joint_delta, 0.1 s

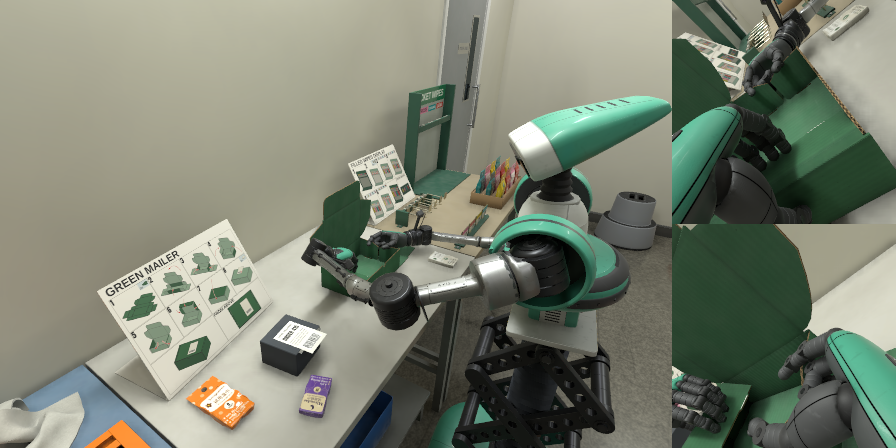R joints 14 33 -13 86 123 -38 -4, 548 -151 72, 9 99 -6, 100 -9 2, 29, tips 26 16 124, 18 78 126, 6 43 73, -10 41 65, -22 39 59. L joints 73 30 -72 62 121 -67 -77, 558 55 61, -2 -28 -96, 6 96 -28, 53, tips 15 -11 124, 21 -79 125, 4 -80 125, -13 -76 122, -27 -77 109. Torso joints 266. Base. Camera 54 990 758, 46 -78 -43, -86 -50 -1

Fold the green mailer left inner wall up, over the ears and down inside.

R501486502477505488482506t489496500i497504500m500500499r500500500l500500500 L513491479489485496503489t500491499i500502500m500503500r500501500l500500500 B500500500
